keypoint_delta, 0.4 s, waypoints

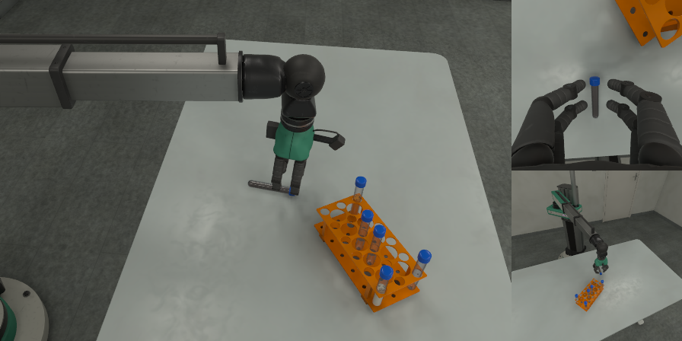R 68 693 655, -4 100 2, -25 1 -97, 31, tips 18 -23 147, 18 24 146, -18 23 146, -18 -23 147. Camera 745, 0 72 70, 100 0 0

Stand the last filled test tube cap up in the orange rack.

R506499502474497505472496505t500500500i500500500m500500500r500500500
